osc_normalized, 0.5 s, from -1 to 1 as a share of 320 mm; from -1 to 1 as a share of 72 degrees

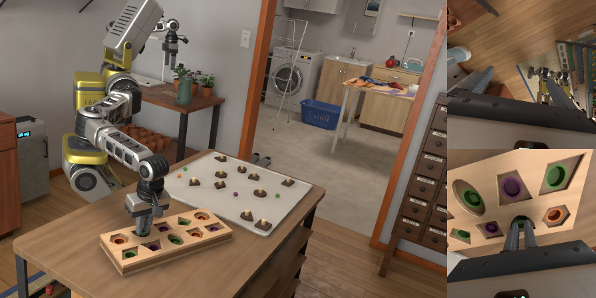R 19 -700 47, -5 17 -98, -97 -26 0, 12. L 377 437 288, 0 0 -100, 0 -100 0, 110. Base. Camera -205 -1641 690, 39 84 -36, 92 -37 13

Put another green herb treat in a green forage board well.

[0.001, -0.001, -0.012, 0.000, 0.000, 0.000, 1.00, 0.000, 0.000, 0.000, 0.000, 0.000, 0.000, -1.00, 0.000, 0.000, 0.000]
